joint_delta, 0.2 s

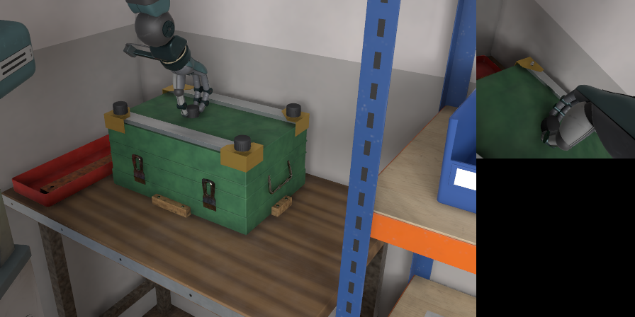R joints 30 56 112 -25 0, 521 -253 189, 0 0 -100, 86 -51 0, 28, tips 15 22 124, 21 66 125, 4 64 126. Torso joints 794. Base. Camera -583 -465 634, 88 9 -46, 9 -100 -1

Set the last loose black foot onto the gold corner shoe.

R500500500500500483t500508499i500495499m500500500 B500500500
